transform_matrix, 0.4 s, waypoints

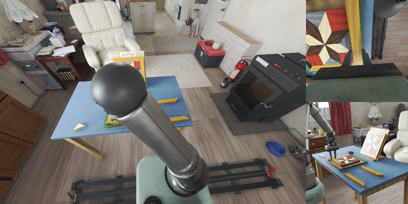R 380 327 68, 0 0 -100, -100 0 0, 29. Base. Camera 8 143 689, 62 -6 -78, -10 -99 0
matrix: 0.005 -1.000 -0.001 0.380 -1.000 -0.005 0.002 0.327 -0.002 0.001 -1.000 0.068; gripper: 0.029
base: 0.000 0.000 0.000

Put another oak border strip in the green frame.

matrix: 0.004 -1.000 0.006 0.381 -1.000 -0.004 0.001 0.329 -0.001 -0.007 -1.000 0.066; gripper: 0.022
